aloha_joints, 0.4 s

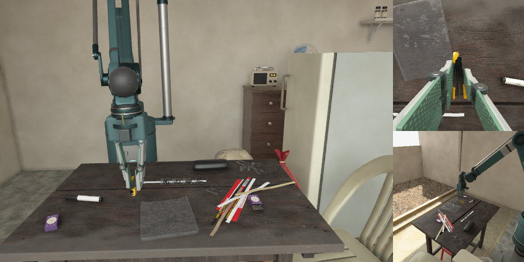R joints -13 31 136 1 90 15, 800 180 99, 0 2 -100, -3 -100 -2, 22. Torso joints 88. Camera 1593 365 474, -96 2 -27, 2 100 -2
[-0.222, 0.543, 2.367, 0.019, 1.566, 0.255, 0.13, 0.088]

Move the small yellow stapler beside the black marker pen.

[-0.131, 0.582, 2.423, 0.002, 1.569, 0.166, 0.11, 0.088]
